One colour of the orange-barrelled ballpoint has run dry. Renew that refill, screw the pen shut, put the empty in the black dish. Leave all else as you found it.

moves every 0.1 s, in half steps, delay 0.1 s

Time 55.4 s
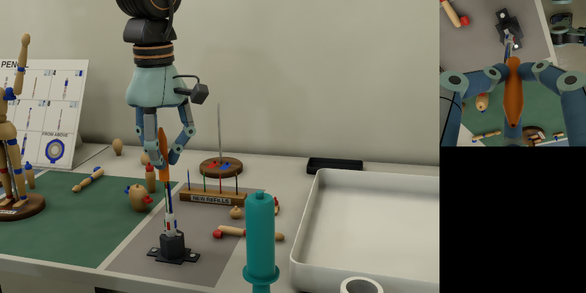C519 R477564421500600501405500468010t500488646i512507645m489507645e422457371

hold
Ri477485483m523486483
hold
R500504500
R500508500
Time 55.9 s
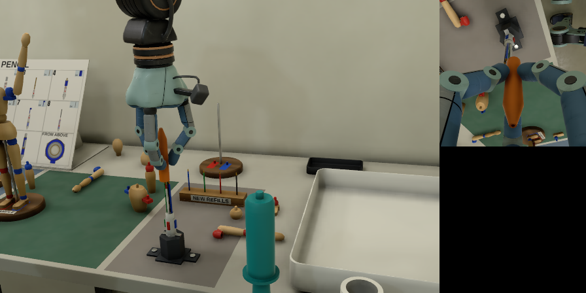C519 R477564421500600501405500468010t500488646i512507645m489506645e422457371

R500510500
R500512500
R500512500
R498512501
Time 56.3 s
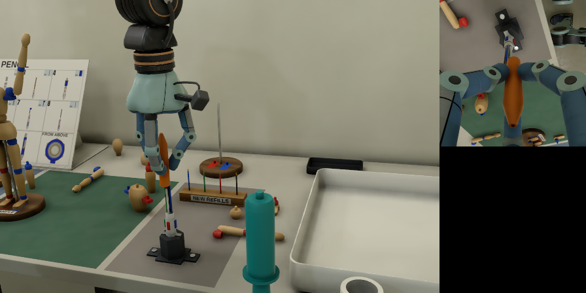C519 R477566421500600501405500468010t500488646i512507645m489506645e423457371

R498508501
R500504500
hold
hold
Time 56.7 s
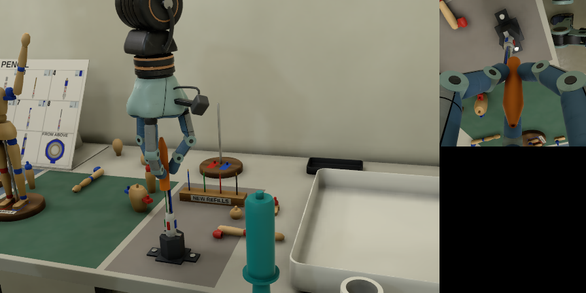C519 R477568421500600501405500468010t500488646i512507645m489506645e423458372

hold
R499500496
R498500491
R497498490
R495498491
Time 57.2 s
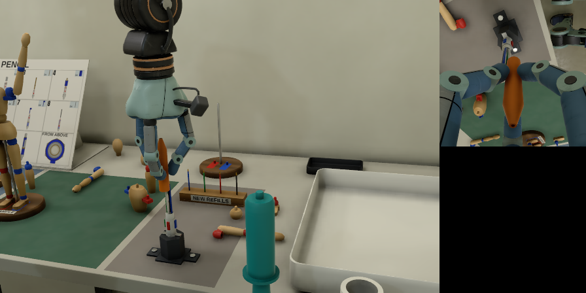C519 R477568420500600501405500468010t500488646i512507645m489506645e423457372

hold
hold
hold
hold
R501498502
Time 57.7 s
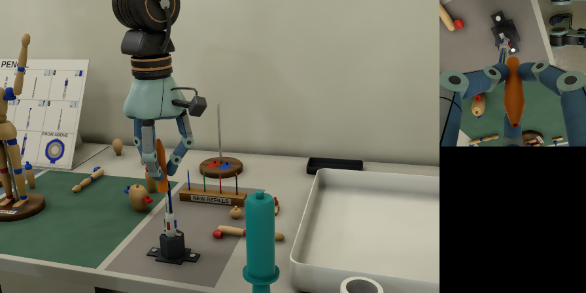C519 R476567420500600501405500468010t500488646i512507645m489506645e422457371

hold
R501498502
R501496502
R501496504
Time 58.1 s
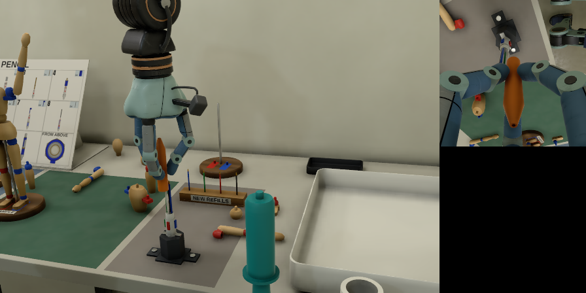C519 R476567420500600501405500468010t500488646i512507645m489506645e422457371

R501496504
R501494502
R500484500
R498474501500502500500
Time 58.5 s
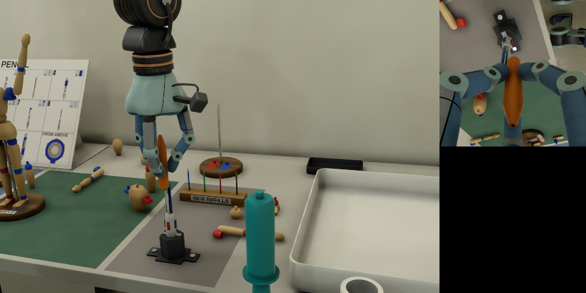C519 R477566420500600501405500468010t500488646i512507645m489506645e422457371

R491466505500508500500
R480466511500516500500
R469478522500538500500
R462494533500564500500
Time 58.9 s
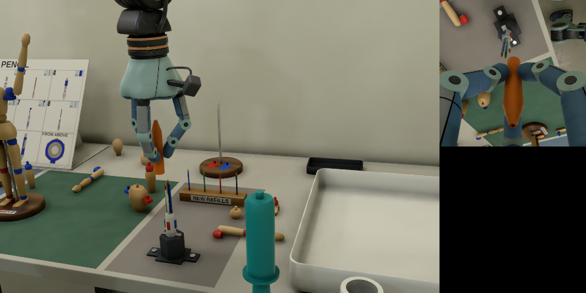C519 R474559422500600501403500477010t500488646i512507645m489506645e419456367

R464510542500584500500
R473522546501594502500
R484530544501596502500
R494536541501598502500
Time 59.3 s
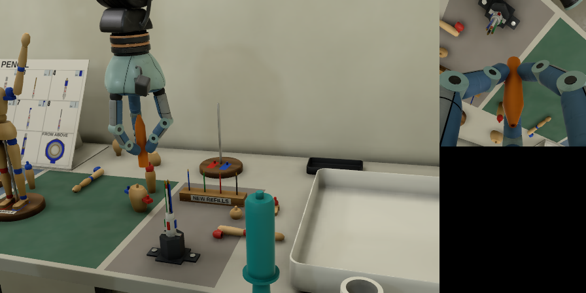C519 R467562431500600501408500539010t500488646i512507645m489506645e421457371

R502542540501600502500
R506546536501598502500
R510548531501598502500
R511548527502598499500
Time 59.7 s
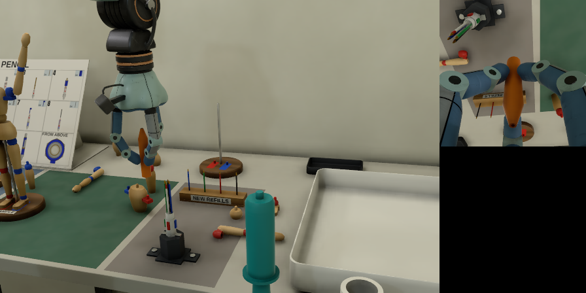C519 R467570438500600500449500586010t500488646i512507645m489506645e426460378

R513550523502596499500
R512552518501596502500
R511554514501592502500
R509556511502586499500
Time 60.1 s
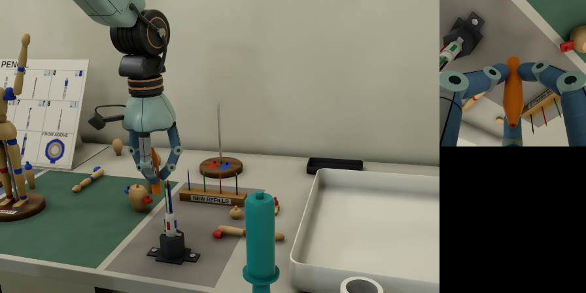C519 R470581444500600500520500598010t500488646i512507645m489506645e432464387

R505556506502562499500
R503554503500538500500
R501544502500518500500
R501532502
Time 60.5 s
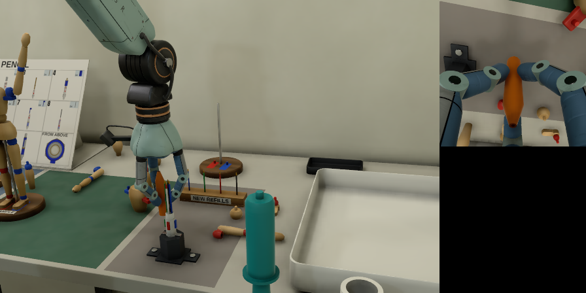C519 R471593445500600500563500577010t500488646i512507645m489506645e437469394

R500518500
hold
R499500498
hold
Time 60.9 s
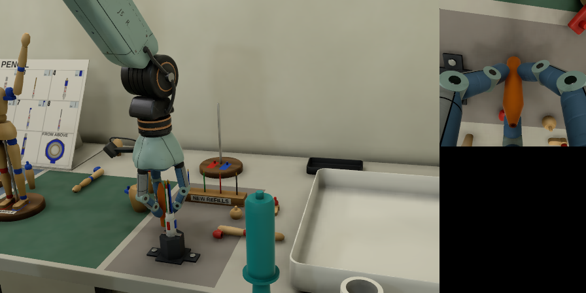C519 R471597445500600501565499576010t500488646i512507645m489506645e439471397

hold
hold
R500482500
R500464500500498500500
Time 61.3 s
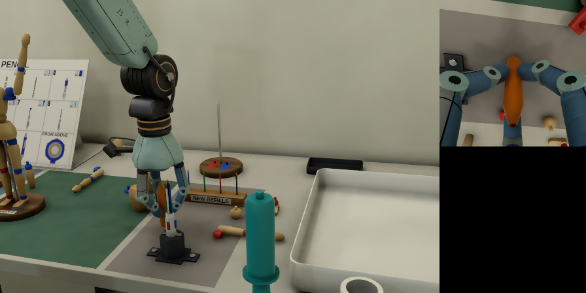C519 R471597445500600500565499576010t500488646i512507645m489506645e438470396

R500452500500490500500
R500448497500476500500
R502446496500452500500
R502446496500430500500
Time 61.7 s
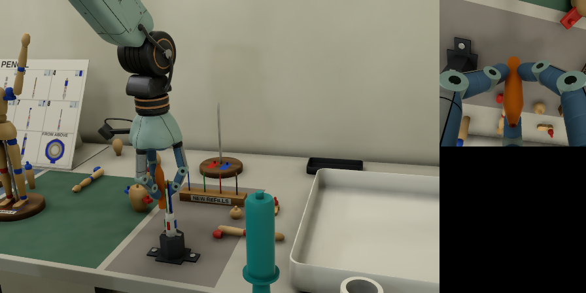C519 R471586445500600501554499584010t500488646i512507645m489506645e435467391

R502448493500416500500
R503448487499408498500
R505448483499406498500
R505450481497408500500
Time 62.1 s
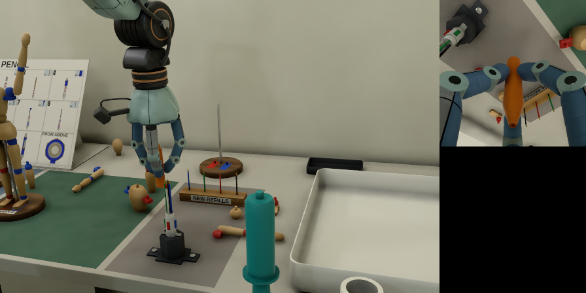C519 R472575443501600501493499600010t500488646i512507645m489506645e431463385

R504452476497406500500
R506456472500406500500
R508458465500404500500
R510462461499404498500
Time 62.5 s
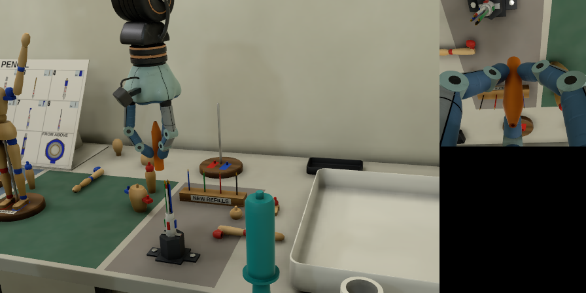C519 R473563436500600502424499565010t500488646i512507645m489506645e426459376

R510470458499406498500i477484483m524487483
R509476454497406500500
R511488450497410500500
R512500451499416498500
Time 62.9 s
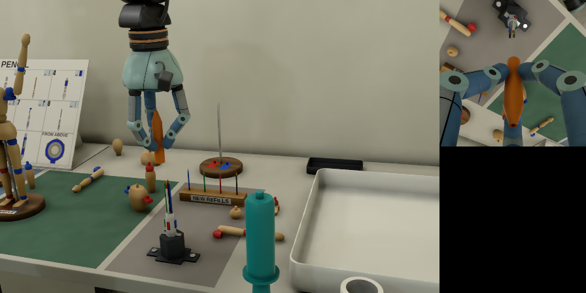C519 R475558428500600501400500510010t500488646i512507646m489507645e422457371

R508510465500436500500
R505514481500460500500
R502512490499482498500
hold
